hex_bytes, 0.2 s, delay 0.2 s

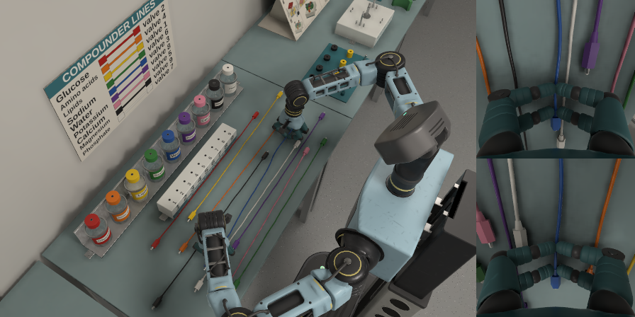R 197 1283 964, 0 100 0, -86 0 51, 0, tips 19 -6 109, 19 8 109, -19 9 109, -19 -9 109. L -59 1282 506, 0 100 0, 86 0 -51, 0, tips 19 6 110, 19 -7 110, -19 -9 109, -19 9 108. Base. Camera 1281, 1 83 56, 100 -1 0

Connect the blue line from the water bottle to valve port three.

80E8007D9800800800FFF8008008008008008008008008008008008007FB8047DB800800800FFF800800800800800800800800800800800800800800800
